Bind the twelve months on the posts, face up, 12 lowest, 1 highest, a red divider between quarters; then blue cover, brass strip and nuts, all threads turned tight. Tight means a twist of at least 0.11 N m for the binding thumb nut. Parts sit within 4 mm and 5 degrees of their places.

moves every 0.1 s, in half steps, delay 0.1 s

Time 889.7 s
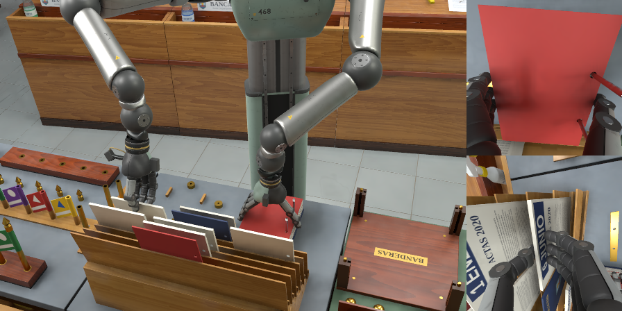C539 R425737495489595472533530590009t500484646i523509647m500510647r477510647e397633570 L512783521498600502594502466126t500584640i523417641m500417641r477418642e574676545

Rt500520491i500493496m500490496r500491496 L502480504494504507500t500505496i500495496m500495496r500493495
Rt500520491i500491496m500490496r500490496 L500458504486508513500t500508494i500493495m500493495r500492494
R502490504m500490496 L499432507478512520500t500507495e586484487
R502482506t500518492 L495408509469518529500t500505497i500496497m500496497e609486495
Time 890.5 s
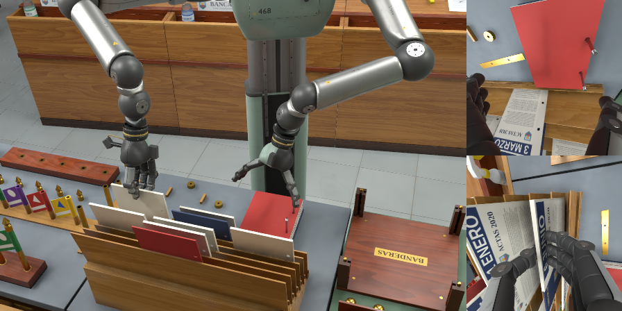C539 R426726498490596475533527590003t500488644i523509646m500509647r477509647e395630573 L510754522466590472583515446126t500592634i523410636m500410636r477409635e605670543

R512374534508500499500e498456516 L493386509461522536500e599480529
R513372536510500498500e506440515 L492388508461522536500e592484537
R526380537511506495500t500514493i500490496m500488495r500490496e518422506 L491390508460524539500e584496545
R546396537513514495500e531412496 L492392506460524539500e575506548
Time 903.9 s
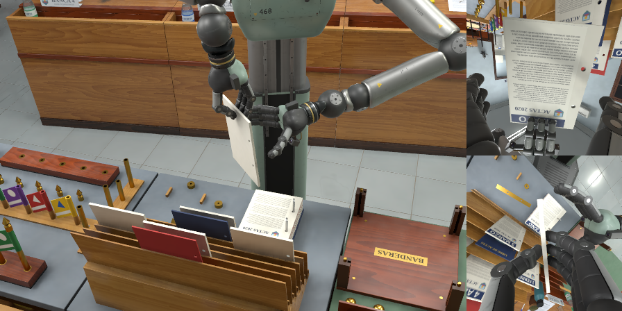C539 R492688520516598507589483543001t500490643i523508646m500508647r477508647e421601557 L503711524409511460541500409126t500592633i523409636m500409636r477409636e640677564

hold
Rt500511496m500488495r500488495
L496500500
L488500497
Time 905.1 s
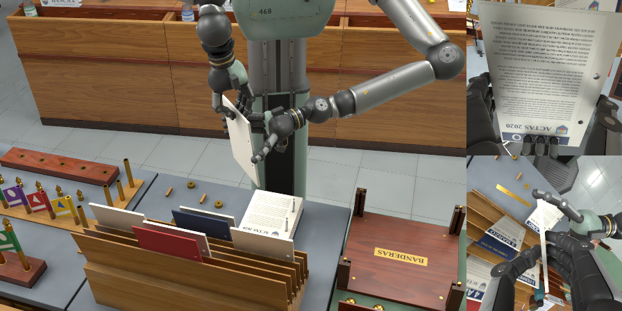C539 R492688520516598507589483543001t500489644i523508646m500507647r477507647e421601557 L494711520410510458542499409126t500585639i523418642m500417642r477417642e631681560

Lt500495502i500504502m500505502r500505502
Lt500487506i500508503m500507503r500507503
Lt500480508i500511504m500509503r500509503
Lt500481508
Lm500509504r500509504
R502500504t500506498i500495498m500494497r500495498 L502500504
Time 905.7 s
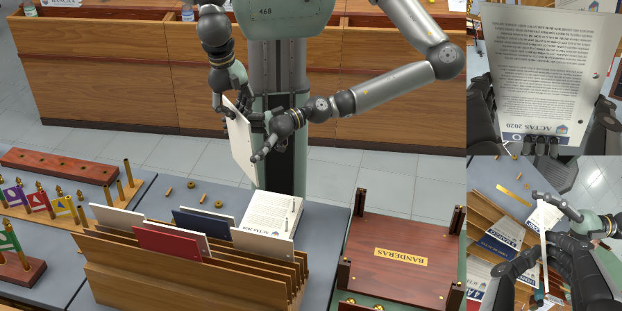C539 R492688520516598507589483543001t500489644i523508646m500507647r477507647e421601557 L494711520410510458542499409126t500584640i523420643m500420643r477420643e631682560

R502502504t500501500i500499500m500499500r500501500 L502502504
R501500502t500499500i500501500m500501500 L501504502
R501492502 L501502502
R498476501t500499499i500501499m500501499r500501499 L503506503505496496500
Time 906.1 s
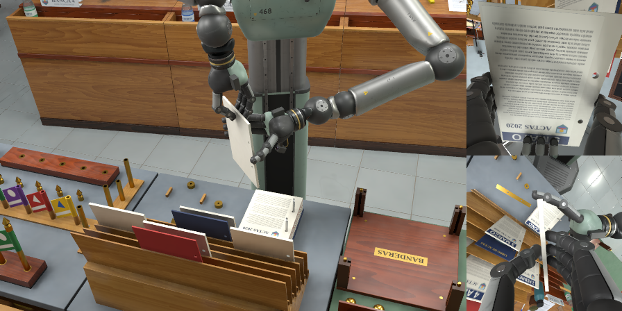C539 R492688520516598507589483543004t500487644i523509647m500509647r477509647e421601557 L494712520410510458542499409126t500583640i523420643m500420643r477420643e631682561

R496452500r500501500 L508518503512492488500
R491452489499496503500t500495500i500505500m500505500r500505500 L513532505522488480500
R480476469496490506500t500492500i500509500m500510500r500510500e523468503 L517546504531484471500
R469504442491482508500t500493501e535468496 L519556503538480466500
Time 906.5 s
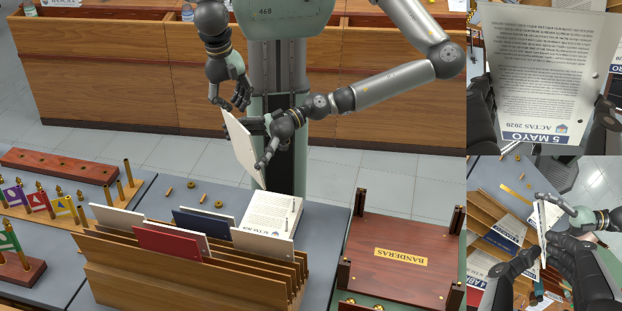C539 R489680516514599507587485546012t500484644i523513646m500513647r477513647e423596559 L497720521416529453550506414126t500583640i523420643m500420643r477420643e631680559

R458520411488474512500e542482482 L519558503540478466500
R449528396485468515500e542504467 L519560503542478465500
R446532395483466516500 L518560501542480465500
R446532393483466516500 L520560500541478463500
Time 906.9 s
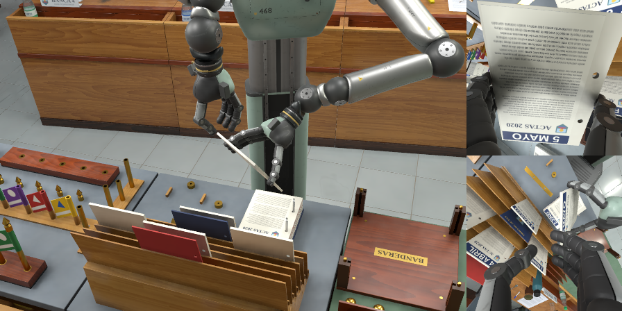C539 R478686495504600498576498565022t500480645i523518646m500519646r477519646e431595554 L501734521435562455566516427126t500583640i523420643m500420643r477420643e625674553

R446530393482466514500 L520562502541478463500
R446530395482466514500e530540463 L520560502541478463500e413484459
R446532395482464514500e527550460 L520562502543478462500
R446534393481466517500e527556460 L520562502543478462500
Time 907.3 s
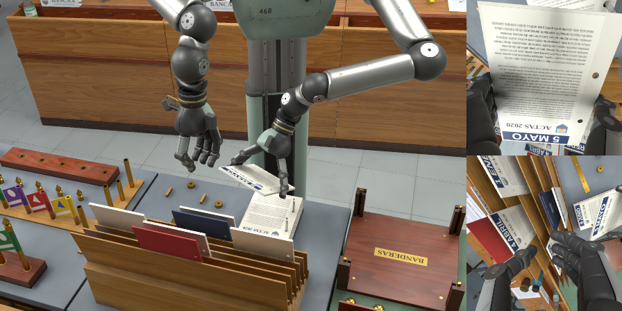C539 R467692474496599488559512580022t500480645i523518646m500519646r477519646e436599549 L505746520458584466579516441126t500583640i523420643m500420643r477420643e613672546

R448532394481466517500e525564461 L520562502543478462500t500483507i500511504m500510504
R458532411484470513500e522564465 L519562503542478465500
R468532435489478509500e517558473 L519560505540480466500e396490490
R483538466492488506500 L515546504530484474500e410480493
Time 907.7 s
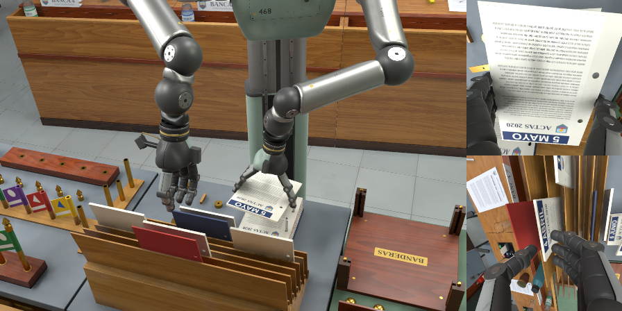C539 R456700453490596476537526589022t500480645i523518646m500519646r477519646e441611541 L510761521486599491591509460126t500583640i523420643m500420643r477420643e592672542

R497548493494494502500 L510526502519490483500e436482497
R503546507 L508510503509494492500e462490499
R507534512 L506502504503498497500
R506520508
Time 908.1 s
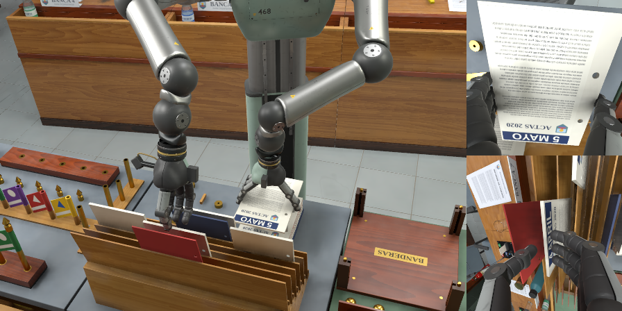C539 R454709450490596473533529590022t500480645i523518646m500519646r477519646e440618539 L512766521498600503594503467126t500584640i523420643m500420643r477420643e578669541

hold
hold
hold
hold
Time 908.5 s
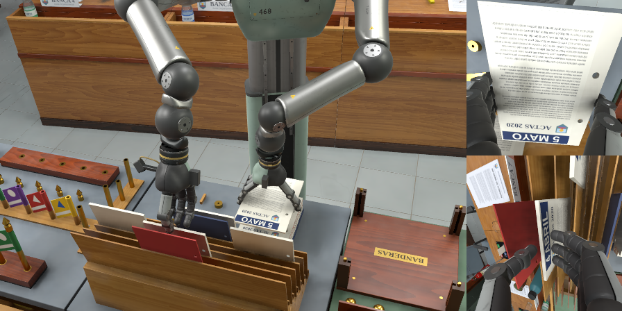C539 R454711451490596472533530590022t500480645i523518646m500519646r477519646e440619539 L512766521498600503594503467126t500584640i523421643m500420643r477420643e578668541

hold
R504496505 L503496503
hold
hold
R502496504
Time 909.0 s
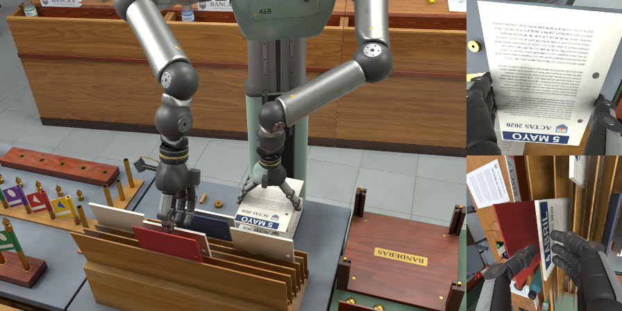C539 R454711451490596472533530590022t500480645i523518646m500519646r477519646e440619539 L512766521498600503594503467126t500584640i523421643m500420643r477420643e578668541

hold
R502498504
R502502504 L501500502498500501500
R502504504 L501506502496500500500
R503506503498500501500 L501508502
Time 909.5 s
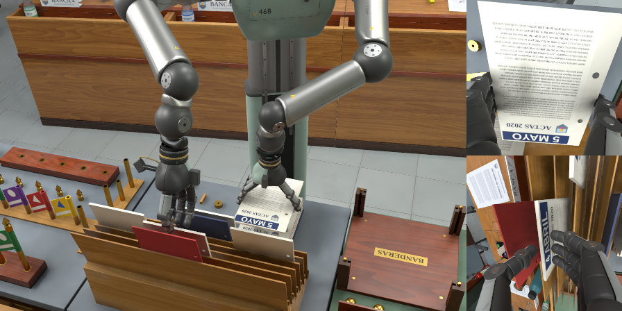C539 R454712451490596472533529590022t500480645i523518646m500519646r477519646e439619539 L512767521498600501594503467126t500584640i523421643m500420643r477420643e578669541

R503506503 L501508502498498501500
R502508504 L502508504
R502508504498500501500 L503510503
R502510504 L503510501
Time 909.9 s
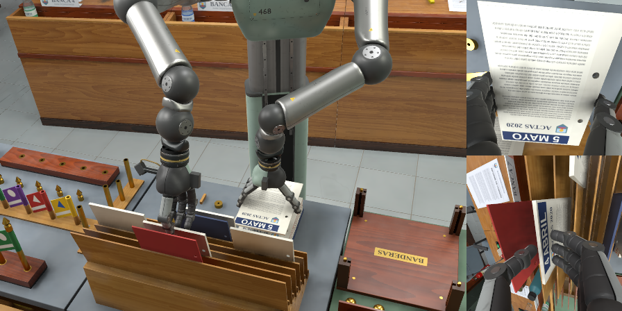C539 R454714451489595472533530589022t500480645i523518646m500519646r477519646e439620539 L512769521498600501595503468126t500584640i523420643m500420643r477420643e578670542

R502510504498498501500 L501508502
R501508502 L502506504
R502506504 L502504504t500484507i500512505
R503502503
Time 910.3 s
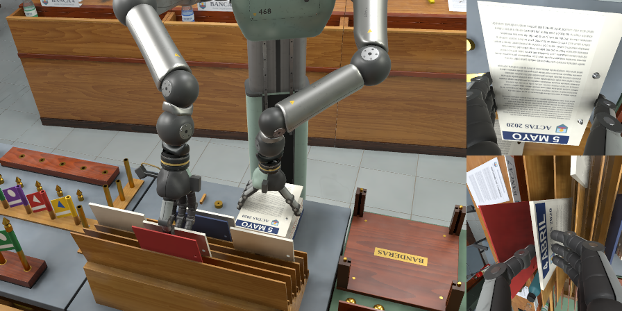C539 R454716450489595471532531589022t500480645i523518646m500519646r477519646e439622539 L512771521498600501595502468126t500584640i523421643m500420643r477420643e577671542

R503500503
hold
hold
Ri500501500 L501500502
Rt500503500i500497500m500497500r500496500 L501512502
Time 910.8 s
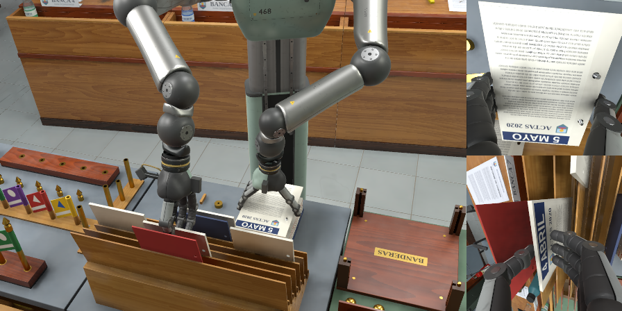C539 R454717451489595471532531589022t500480645i523518646m500519646r477519646e439622538 L512772521498600501595502468126t500584640i523421643m500420643r477420643e577671542

Rt500504500m500495500r500495500 L503526503
Ri500496500 L503534503502500499500
Rt500504500i500496500m500495500r500495500 L501534502t500489505i500508503m500507502r500506502
Rt500504500i500496500m500495500r500495500 L501524502t500496502i500503501m500502501r500502501
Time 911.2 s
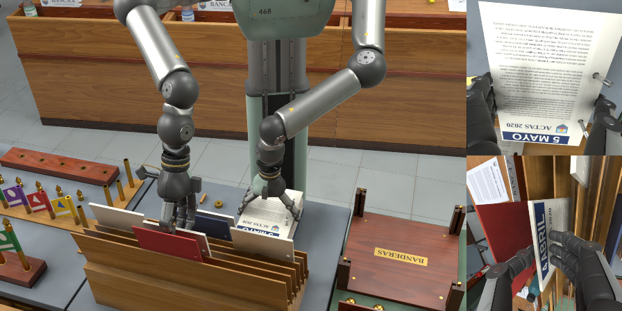C539 R454717451489595471532531589015t500483645i523515646m500515646r477515646e439622539 L512778521498600502595502468126t500584640i523421643m500420643r477420643e576674544

Rt500504500i500496500m500495500r500495500 L502514504t500501500i500499500m500499500r500499500
Rt500504500i500496500m500495500r500495500 Li500499500m500499500r500499500
Rt500499500i500496500m500495500r500499500 Lt500500499i500499499m500499499r500499499
Ri500496501m500500499 Lt500500499i500499499m500499499r500499499
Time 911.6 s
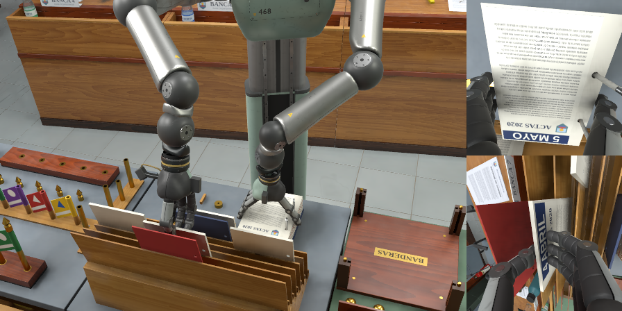C539 R454717451489595471532531589008t500485645i523511646m500511647r477511647e439622539 L512781521498600502595502468126t500586639i523419643m500419643r477419643e574676545

Ri500496500m500501499 L503492501496502502500t500503498i500497498m500497498r500497498
Rt500502499i500500499m500498499r500499499 L502472504490506507500t500508494i500492495m500492494r500492494
Rt500509497i500497498m500494499r500495498 L501448506483510516500i500492494m500491494r500492494
R504490505t500515494i500494497m500491497r500492497 L499418507473516524500t500504497i500493495m500493495r500493495e601490492
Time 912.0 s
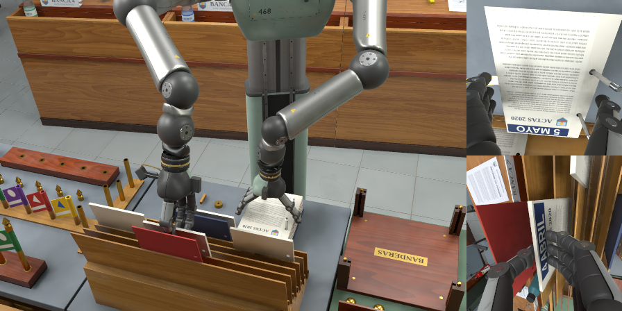C539 R454717451489595471532531589008t500485645i523510646m500510646r477510646e439622538 L511775521492600495593505463126t500591635i523413639m500413638r477413638e582674543

R506478508t500518492i500491496m500489496r500490496 L497396508466520532500t500502499
R507448517502500499500i500491496 L495384509461522536500
R507418527504500498500 L494384511461522536500
R510390533506500498500 L492384512461522536500
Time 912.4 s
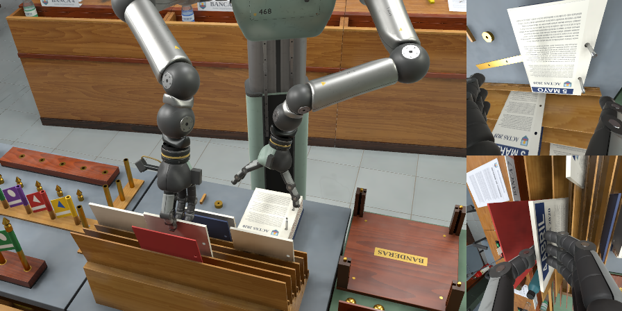C539 R455710452490595472532530590004t500487644i523509646m500509646r477509646e438619539 L510755522470592475585514449126t500593634i523410636m500409636r477409636e601671543

R511378537508500499500 L491386510459524537500e603480528
R512372538510502498500 L493384509459524537500e602482535
R517378540510502498500 L495388509461524536500e592494543
R524390551511506495500t500513494m500489495e529430522 L494394507459524537500e585506551
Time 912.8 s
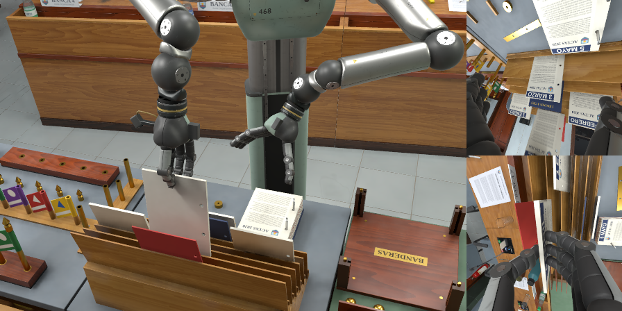C539 R457684460492597478533524591002t500489643i523509646m500508647r477508646e437606544 L507730523442570458570517431126t500593634i523410636m500409636r477409636e623666548

R530412565512514493500e528426529 L492404506460524539500e571516554
R541454585513526490500e511442530 L492428506460524539500
R549498601517534488500t500511495i500491496r500491496e489470526 L491458504460522539500
R554528607516540487500e478486520 L492484501459520537500
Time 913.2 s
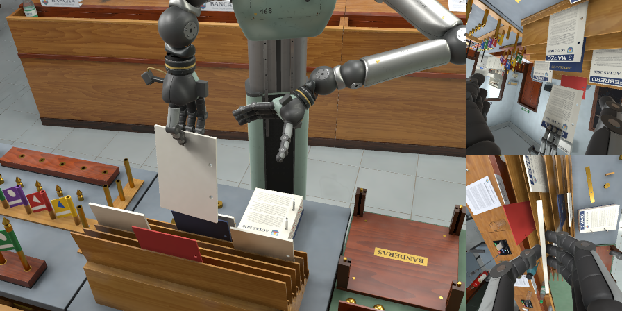C539 R466670475496599487546513588001t500490643i523509646m500508647r477508646e439592552 L505711525420539455553512416126t500593634i523410636m500409636r477409636e638669559

R557542604515542485500e466506512 L491500499464518533500
R558546606515542485500e459524505 L496506500473514523500
R558544606517542484500e457532501 L496504502484508513500
R558542606515542485500e459536500
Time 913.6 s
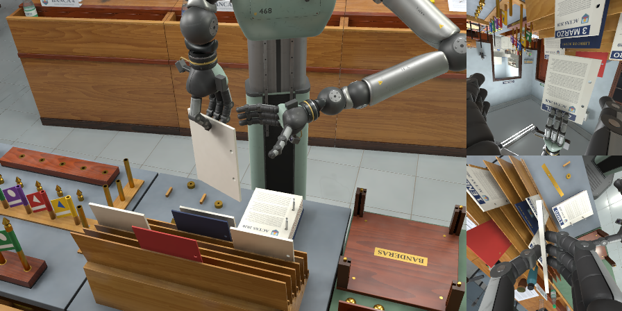C539 R480679500505600500574496567001t500490643i523509646m500508647r477508646e429593556 L503710524409512460541501409126t500593634i523410636m500409636r477409636e640679566

R557540602515542485500t500511496m500488494e461538501 L500500504497500503500
R548534586512534488500
R536526565509526492500
R522514536506514493500
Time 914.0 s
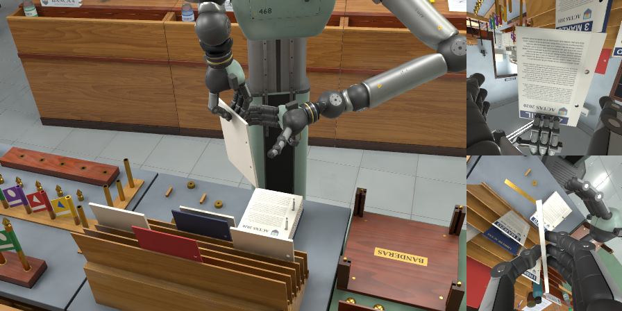C539 R491687518514599506588485545001t500490643i523508646m500508646r477508646e422600557 L503710525409510460541500409126t500593634i523410636m500409636r477409636e640680567

R508504514
hold
R502498504
hold
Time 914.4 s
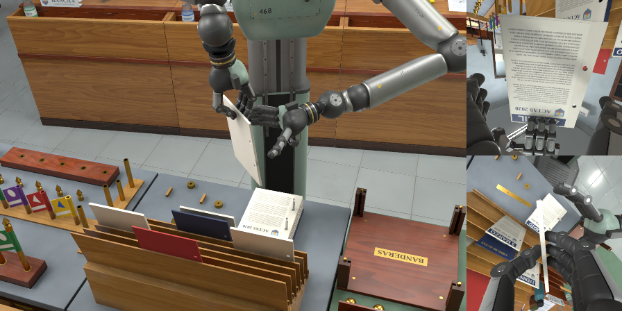C539 R492687519515599507589483543001t500490643i523508646m500508646r477508646e421601557 L503710524409510460541500409126t500593634i523410636m500409636r477409636e640680567

hold
hold
hold
R500498500 L498500501
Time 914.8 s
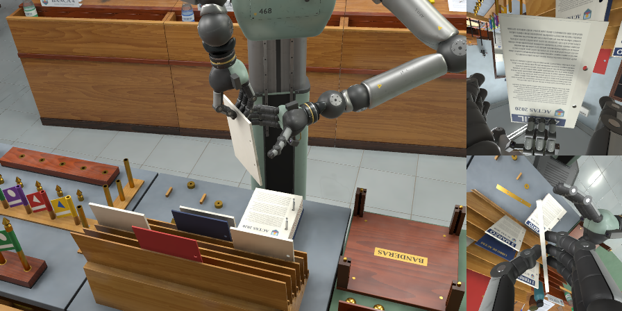C539 R492687520515599507589483543001t500490643i523508646m500508646r477508646e421601557 L503710525409510460541500409126t500593634i523410636m500409636r477409636e640680567

R500500500
hold
Rt500510496i500492497m500487494r500491496
hold
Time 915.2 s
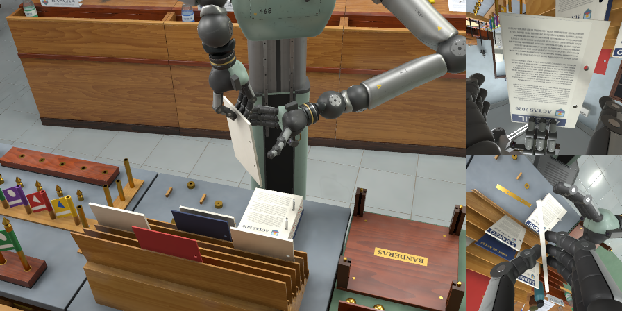C539 R492688519515599507589483543001t500490643i523508646m500508646r477508646e421601556 L503711524409510460541500409126t500593634i523410636m500409636r477409636e640680567

hold
L493500499
L484502494501500497500
R499498503 L473504488
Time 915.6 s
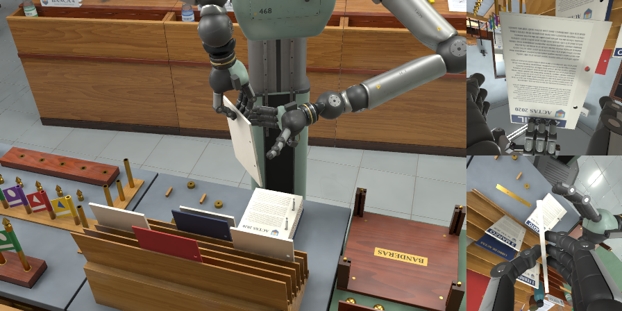C539 R492688519515599507589483543001t500489643i523508646m500508646r477508646e421601556 L502711524409510460541500409126t500593634i523410636m500409636r477409636e639680566

L467504484501498497500t500497502i500501501m500502502r500503502
L470502487t500494504i500505504m500505504r500506504
L480502493499498498500t500491506i500508506m500509506r500509506
L490500498499498498500t500489507i500511507r500511507
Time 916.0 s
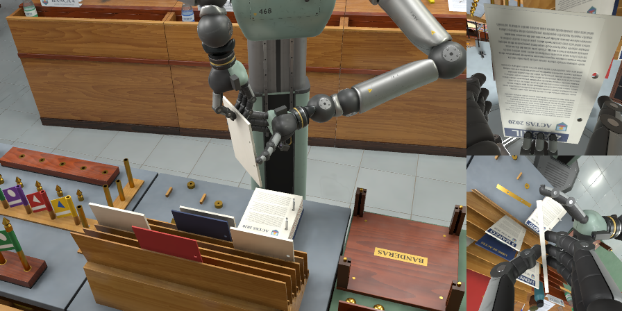C539 R492688519515599507589483543001t500489643i523508646m500508646r477508646e421601556 L495712520410512459541500409126t500590636i523412638m500412638r477412638e633682563

Lt500495504i500506504m500506504r500504503
L502498504t500497502i500505503m500505503r500504502
Lt500502499i500499500m500504503r500499500
Lt500495502i500502501m500501500r500502501
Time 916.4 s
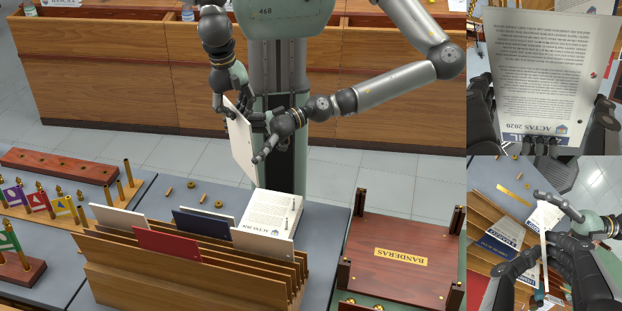C539 R492688519515599507589483543001t500489643i523508646m500507646r477508646e421601557 L495712520410513458542500409126t500585640i523419642m500419642r477419642e632682562

Lt500487506i500506502m500504501r500506502
Lt500479509i500511504m500508503r500510504
Lt500479508i500511504m500509503r500510504
Rt500507497i500494497m500490495r500493497 Lm500509504r500510504
R502500504t500502499i500498499m500497498r500498499 L502502504t500481507
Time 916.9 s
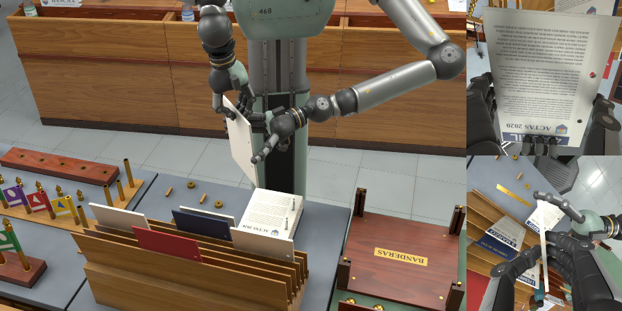C539 R492688519515599507589483543001t500489643i523508646m500507646r477507646e421601556 L495712520410513458542500409126t500582641i523420643m500419642r477420642e632682562

R502502504t500499500i500501500m500501500r500501500 L502504504
R501496502 Li500511505
R500486500i500501500m500501500r500501500 L501502502501500497500
R497464499t500499500i500501500m500501500r500501500 L505512502509496492500
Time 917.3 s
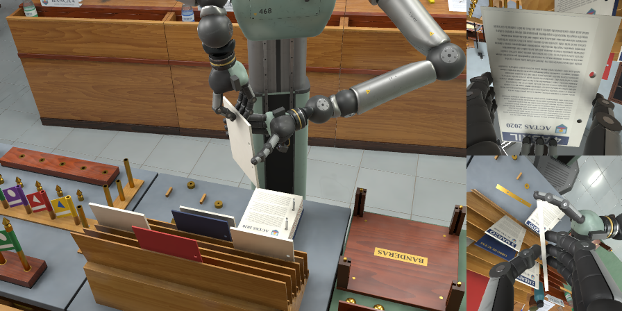C539 R492688519515599507589483543004t500487644i523509646m500509646r477509646e421601556 L495713520410513458542500409126t500582641i523419643m500419642r477420642e632683562

R491448495t500497500i500503500m500503500r500503500e509464516 L510524504517490484500
R482460477497494503500t500492500i500508500m500509500r500508500e520456516 L515540504527484476500
R474482455492488508500i500508500m500509500r500509500e529470501 L517552504534480468500
R463502424489480511500t500495500i500507500e537486484 L519560503540478466500
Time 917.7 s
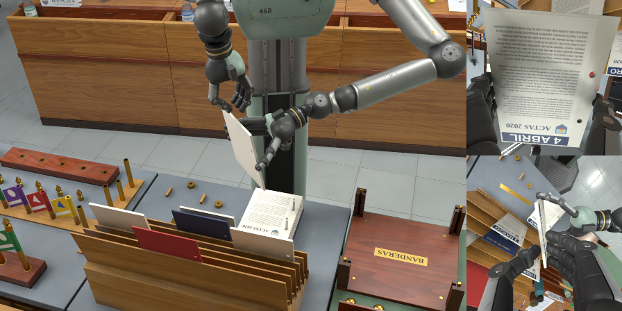C539 R490680517515599507588484545010t500485644i523512646m500512646r477512646e422595560 L497719521415528455548506413126t500582641i523419643m500419642r477419642e632681561

R452514399488472512500t500498501e543494473 L518562501542478465500
R447520390486470513500t500499501e545504468 L520562500539478464500t500483507r500511505
R444518389482468514500e542510467 L520560500541478463500
R445518391483468516500 L519560503541478463500
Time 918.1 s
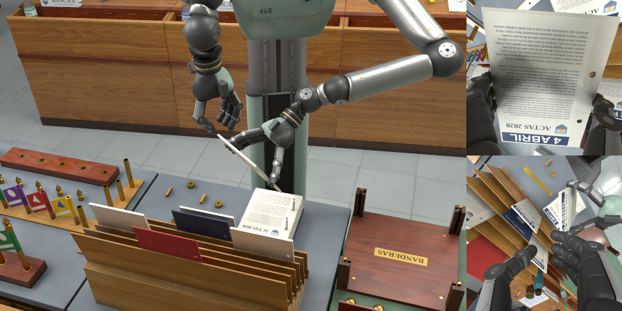C539 R478683494505600499577497563022t500480645i523519646m500519646r477518646e432594554 L502735521437564456567516427126t500582641i523419643m500419642r477419643e623675552

R445518391483468516500 L519560503541476463500
R447518390482468514500e542534460 L520564502541476463500
R448516389482470514500e534550457 L520564502541478463500
R446518388482470514500e535560455 L520564500543478462500
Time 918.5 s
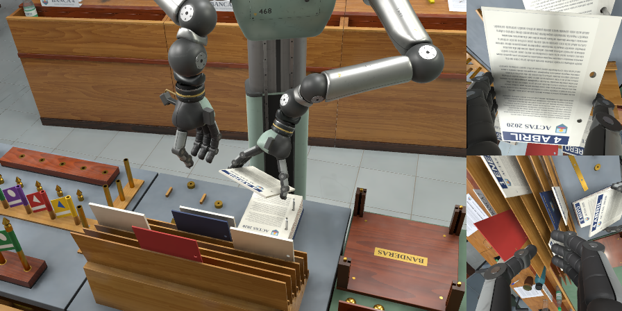C539 R467687472497599489562511578022t500479645i523519646m500519646r477519646e439597548 L506747521460586468580516443126t500582641i523420643m500420643r477420643e609674546

R447520390482470514500e541566454 L518562501541478463500
R451520399484470513500e545568459 L517558504538480466500e396482486
R460520411486474513500e549572462 L515550504533482471500e400470486
R474528444489482509500e534564472 L512530503522486480500e428474494
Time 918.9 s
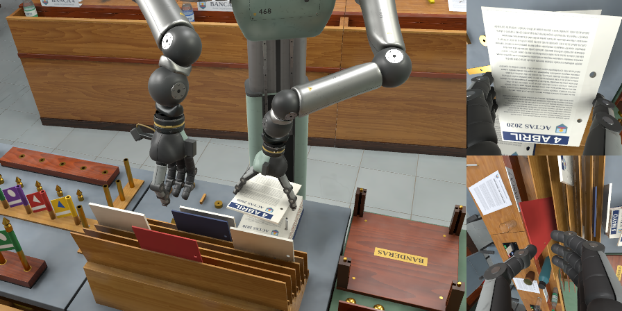C539 R454691448491597476541525587022t500479645i523519646m500519646r477519646e447610539 L510762521488599492591508460126t500582641i523420643m500420643r477420643e588672542

R491540478493490505500 L508514503511494489500e458486498
R500544500 L506502504503498497500
R504544509 L504498505
R505532511 L503498503500500500500
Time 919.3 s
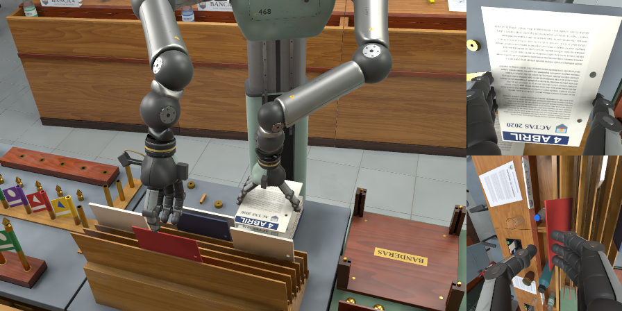C539 R450699440489595471532531589022t500479645i523519646m500519646r477519646e450619536 L512766521498600502594502467126t500582641i523420643m500420643r477420643e578669541

R505516507
R502504506 L501498502
hold
hold
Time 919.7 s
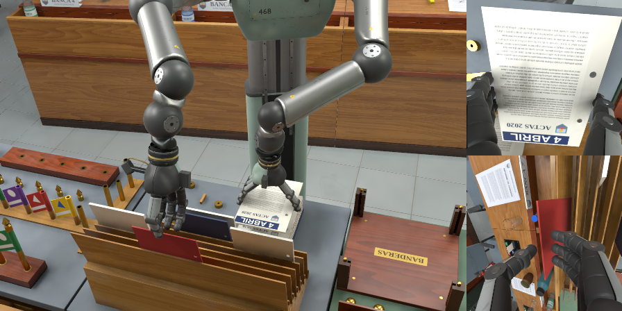C539 R451704441489595471532531589022t500479645i523519646m500519646r477519646e448621536 L512766521498600502594502467126t500582641i523420643m500420643r477420643e578669541

hold
hold
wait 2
R503496507 L505496502
hold
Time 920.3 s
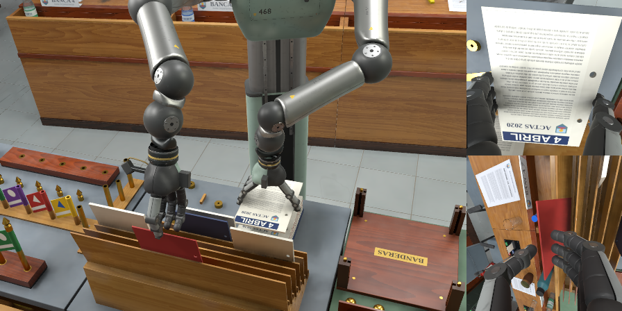C539 R450704441489595471532531589022t500479645i523519646m500519646r477519646e448621536 L512766521498600502594502467126t500582641i523420643m500420643r477420643e578669541

hold
hold
L501498502
R502502504 L501500502502500499500
R502506504 L502502504504502500500
